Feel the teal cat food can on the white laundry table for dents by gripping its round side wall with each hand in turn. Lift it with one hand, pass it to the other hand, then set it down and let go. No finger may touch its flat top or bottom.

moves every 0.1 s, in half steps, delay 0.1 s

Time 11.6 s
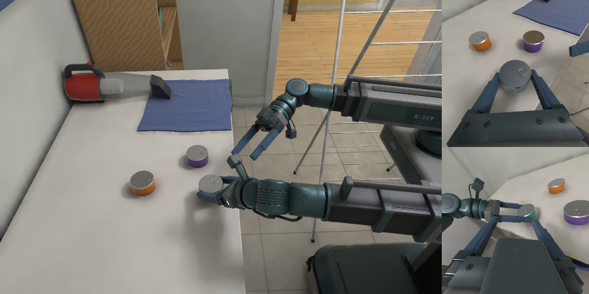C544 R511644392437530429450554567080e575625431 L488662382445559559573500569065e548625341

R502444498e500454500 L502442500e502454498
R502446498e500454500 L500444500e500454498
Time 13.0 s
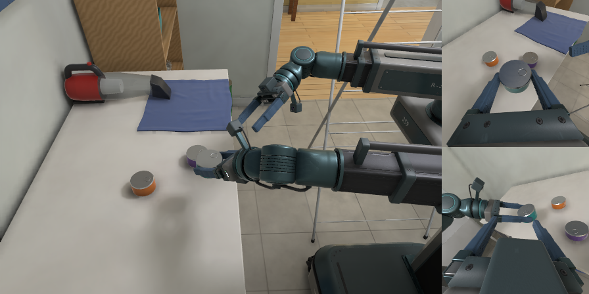C544 R511624391437531429450554568080e575604430 L488642382445560558573501568065e548604342

R492510496504500496500 L502502500484514510500
R488514496506502494500 L504504500478520516500
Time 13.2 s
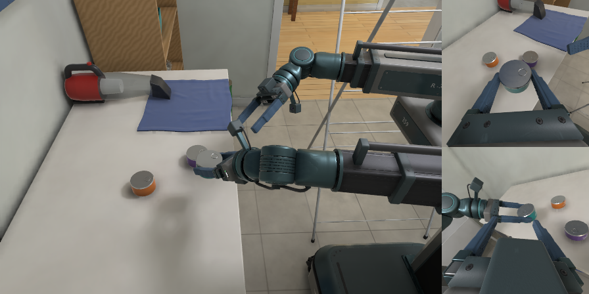C544 R510625391437533429451554569080e574604430 L488642382446561558576507564065e548604342

R486518498506502492500 L504506498476522519500
R488518500506502492500 L504506498476522519500
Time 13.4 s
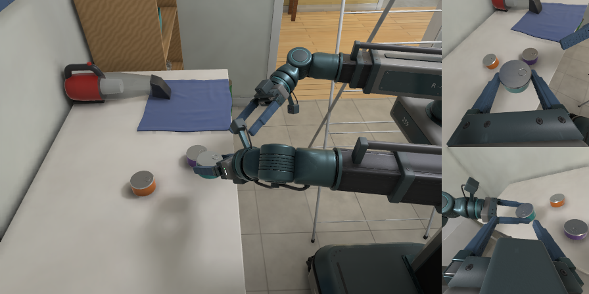C544 R508627391438536431453554570080e572604429 L488643382446562557580518557065e548604342

R486516502506502494500 L504506500476520519500
R486516502506502494500 L504504500476520517500
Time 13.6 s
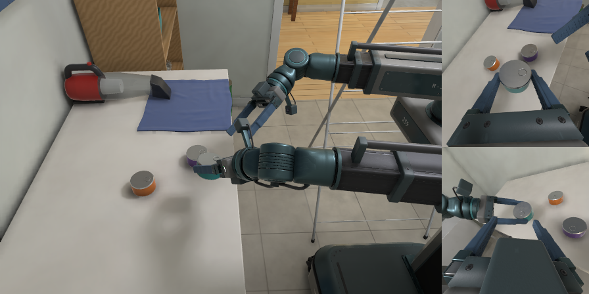C544 R507629391438539432455553572080e570604429 L488644382446564555583528548065e548604343

R486516500506502494500 L502504500478520516500
R488516500506502494500 L502504500478520516500
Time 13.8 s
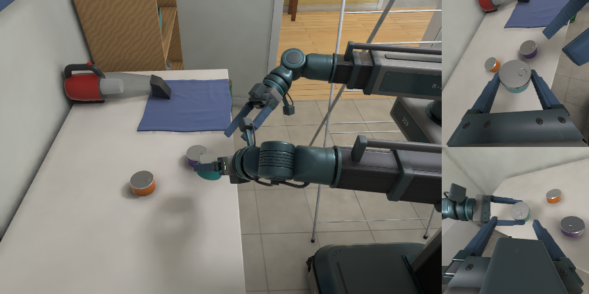C544 R505631391439542433457553573080e568604428 L488645382446565554584537539065e547604344

R488514500506504494500 L504504500478520516500
R486514498508504496500 L504502500478520516500
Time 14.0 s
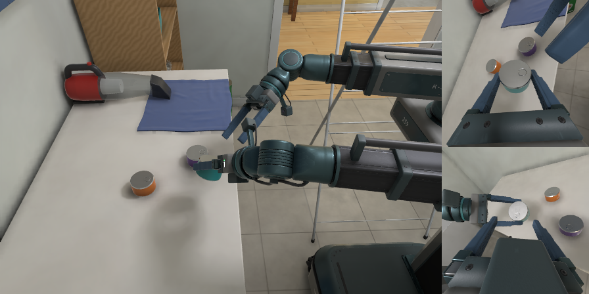C544 R503633391439545435459552575080e566604428 L488645382447566553584545530065e548604344

R486514496508502496500 L504502498480518514500
R486514494506502494500 L502502498480516514500
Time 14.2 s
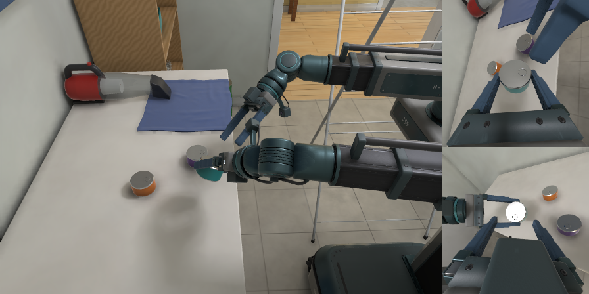C544 R501634391439548437460551577080e564604427 L488646382446567551583551520065e548604345

R486512492506504494500 L502500498482516514500
R488510488506504496500 L504500500484516512500
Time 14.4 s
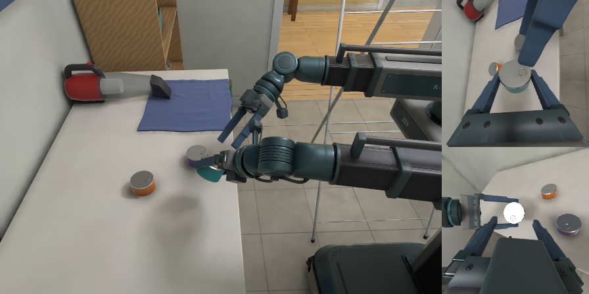C544 R500636390440551439463550578080e562604425 L488646382446568550582557512065e548604346

R490510486506502496500 L504500500486514510500
R490508486506502498500 L502500500488510508500
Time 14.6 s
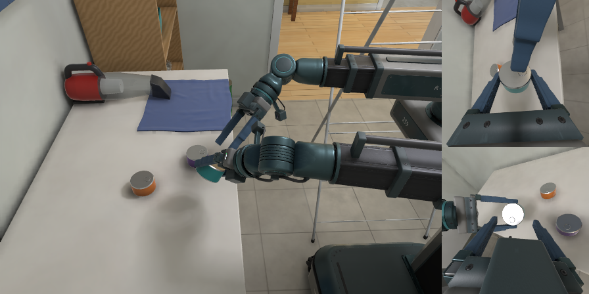C544 R498637389440553440464549579080e561604423 L489647382446568549580560504065e548604346

R490506486504502498500 L502498498490508508500
R492504486504502498500 L502498498492506506500
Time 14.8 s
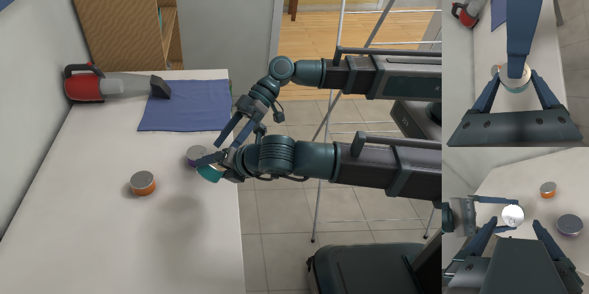C544 R497638387440555442465548581080e560604422 L489647382445568548578563499065e548604346

R496504488 L504498500494506504500
R498502490502500498500
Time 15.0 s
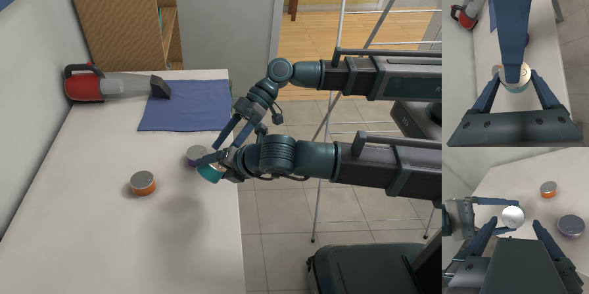C544 R496639386440556443466547581080e559604420 L489647382445569548577564496065e548604347

R498500494 L502496500498502502500
R498498496
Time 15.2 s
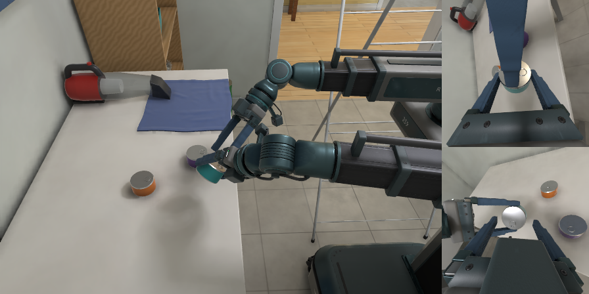C544 R496639385441556443466547581080e558604419 L489647382445569548576564495065e548604347

hold
R502498498
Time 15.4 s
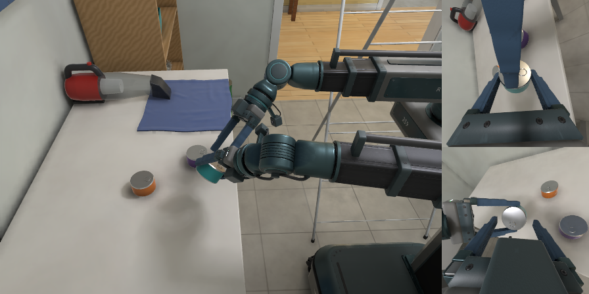C544 R495639385441556443466547581080e558604419 L489647382445569548576564495065e548604347

hold
hold
R502498498502502502500
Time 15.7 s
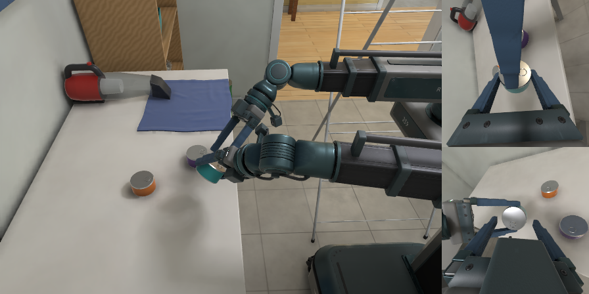C544 R495640385441557443466547582080e558604419 L489647382445569548576564495065e548604347

R500500494506506502500
R500506486508508502500
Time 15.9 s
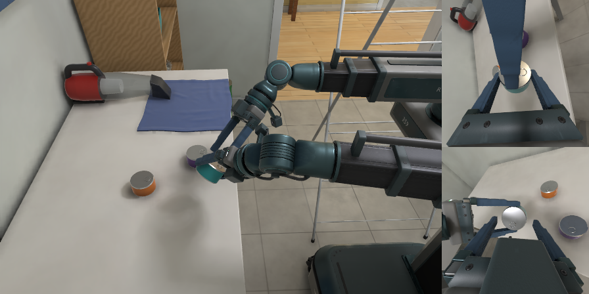C544 R495640384439557445467545583080e558604418 L489647382445569548576564495065e548604347

R498510482512510502500
R494512482512510500500
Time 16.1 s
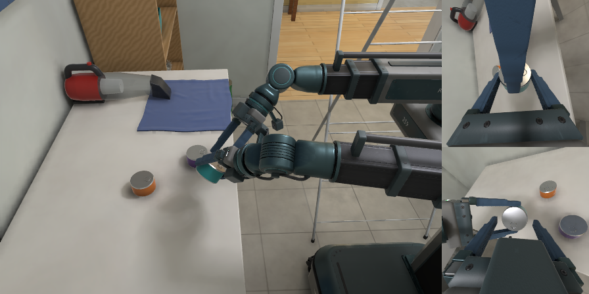C544 R495641383437559450470541586080e559604414 L489647382445569548576564495065e548604347

R492512484512510498500
R490512488510506496500
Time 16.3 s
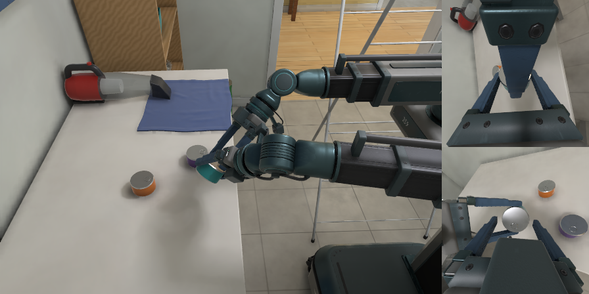C544 R493643381436562455474538589080e559604410 L489647382445569548576564495065e548604347

R490510490508504496500
R492510492506502496500
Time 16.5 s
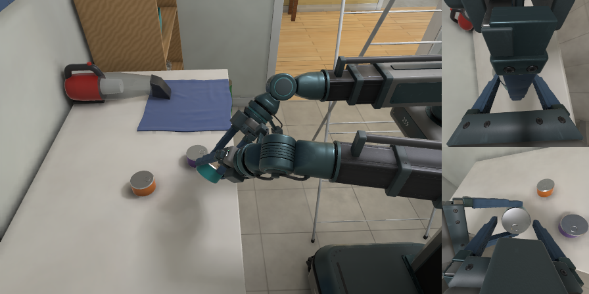C544 R492644380436564457476536590080e557604408 L489647382445569548576564495065e548604347

R494508494504500494500
R496506494
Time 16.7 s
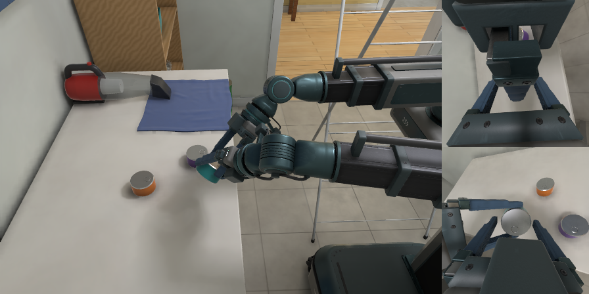C544 R491646379438566459477535591080e555604407 L489647382445569548576564495065e548604347

R496504496502498496460
R498502496502498498460
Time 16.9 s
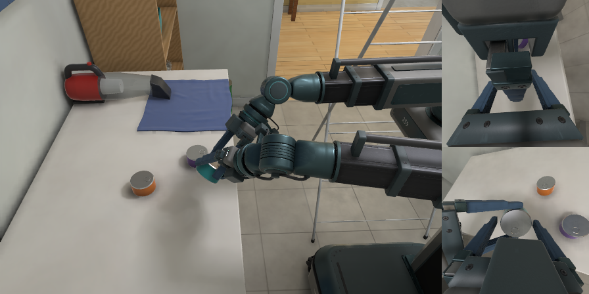C544 R491646379439567459477535591080e554604406 L489647382445569548576564495065e548604347

R500500498500500498460
R502498498500500500500
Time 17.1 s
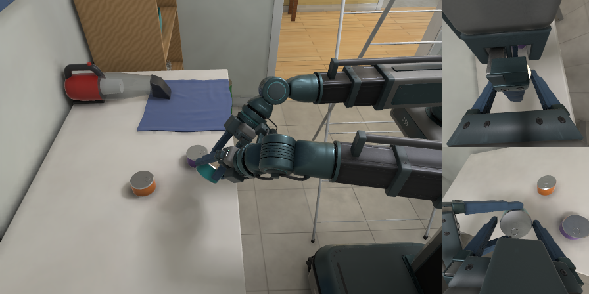C544 R490647379439568459477535591080e553604406 L489647382445569548576564495065e548604347

hold
R502496500500500500460
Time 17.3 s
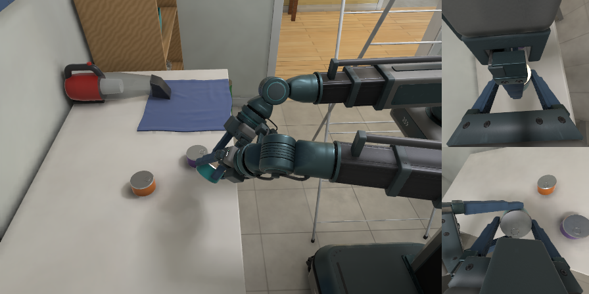C544 R490647379439568459477534591065e553604406 L489647382445569548576564495065e549604346

R502496500500500500490
R502496500500500500490
R502496498500500500490
hold
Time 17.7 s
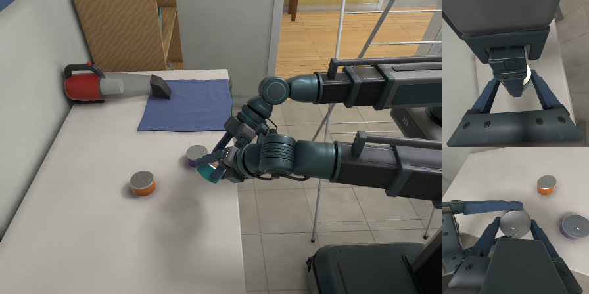C544 R490647379439568459477534591065e553604406 L489647382445569548576564495065e549604347

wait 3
L502498502500500500515
hold
hold
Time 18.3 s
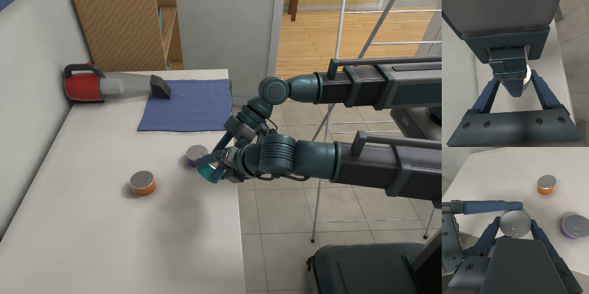C544 R490647379439568459477534591065e553604406 L489647382445569548576564495067e548604347

hold
hold
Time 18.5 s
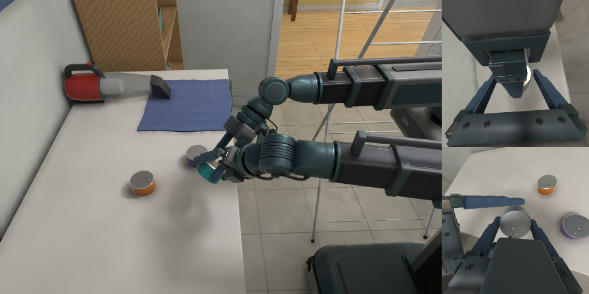C544 R490647378439568459477534591065e553604406 L489647382445569548576564495080e548604347

hold
L502496492
L502496480
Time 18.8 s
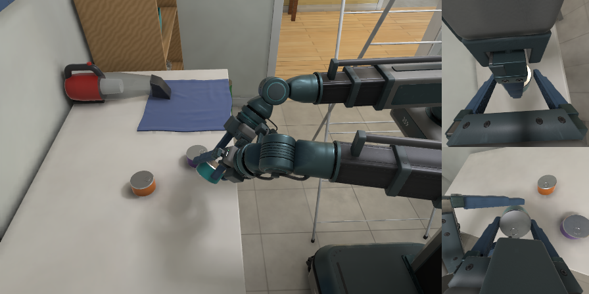C544 R490647378439568459477534591065e553604406 L489647382445569548576564495080e548604346

L503498458
L505498434
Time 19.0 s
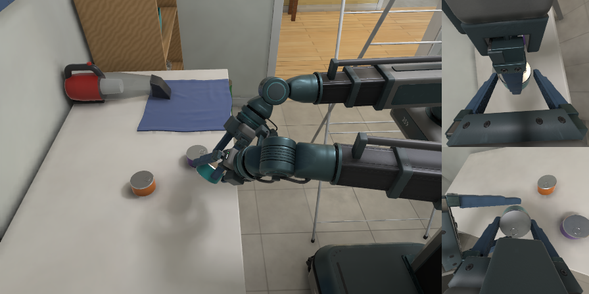C544 R490647378439568459477534591065e553604406 L489647378445569548576564495080e549604343

R502504502502500496500 L508496424
R502516502508500490500 L512496426
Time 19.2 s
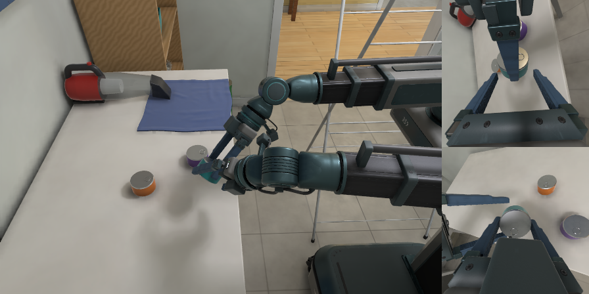C544 R490647379440569459477534591065e553604406 L489647369445569548576564495080e549604336

R500530502512500482500 L517498436
R500540500517500476500 L519498444
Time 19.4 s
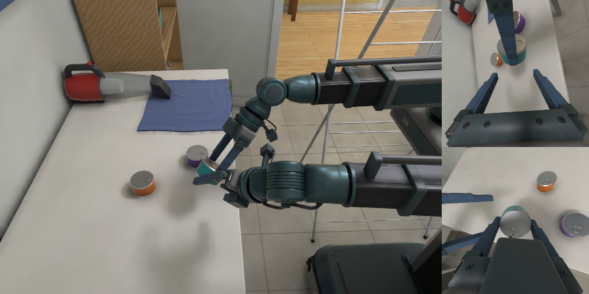C544 R490650379444574462479532592065e550604405 L491647362445569548576564495080e551604331

R500546502519500472500 L521498450
R500544504521500470500 L521498458
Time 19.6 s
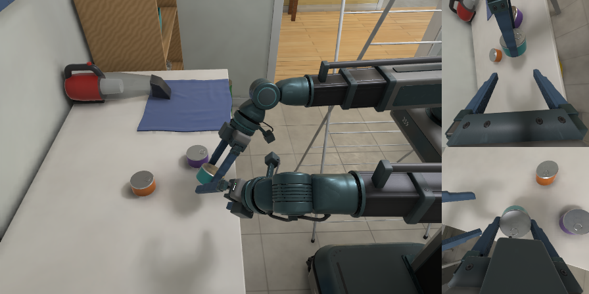C544 R490655379452582468482527595065e545604402 L492647357445569548576564495080e553604326

R500538504521500468500 L521498466
R500532504521500470500 L519496474
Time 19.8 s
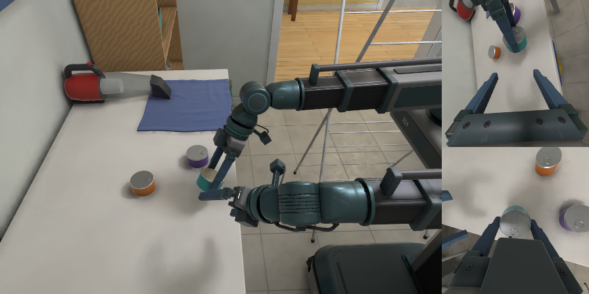C544 R490660379462589474485522596065e538604399 L494647353445569548576564495080e555604323

R502528502521500470500 L516496482
R502524504521500470500 L510498490
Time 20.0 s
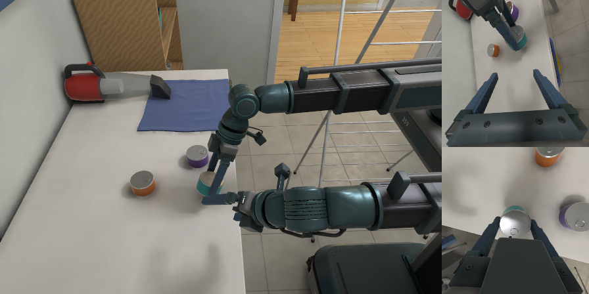C544 R490663380472594481487515598065e532604395 L496647351445569548576564495080e557604322

R500518504519500470500 L506498494
R500512502517500474500
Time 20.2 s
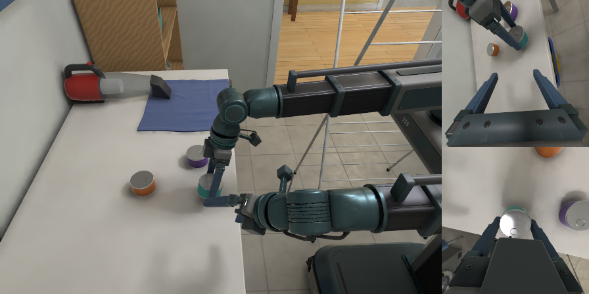C544 R490665380483598489488509599065e525604392 L497647350445569548576564495080e557604321

R500506502516500478500
R500502502514500482500
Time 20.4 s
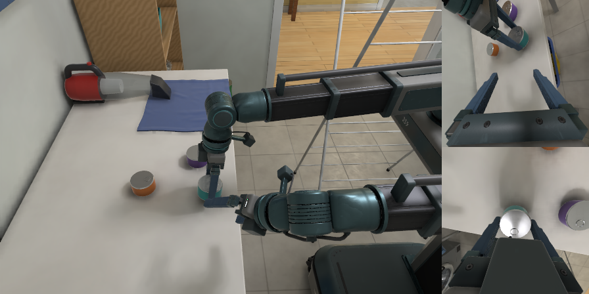C544 R489666380492599494489505599065e519604388 L497647350445569548576564495080e557604321

R502500502510500486500
R502498500506500490500
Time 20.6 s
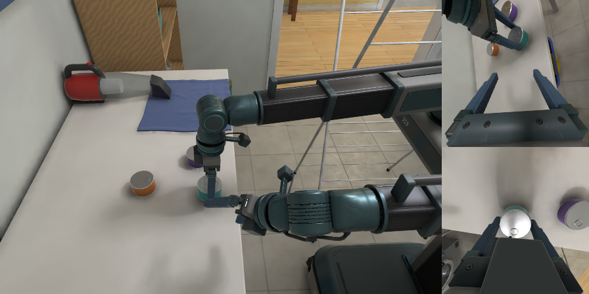C544 R489667381497600498489501599065e516604386 L497647350445569548577564495080e557604321

hold
hold
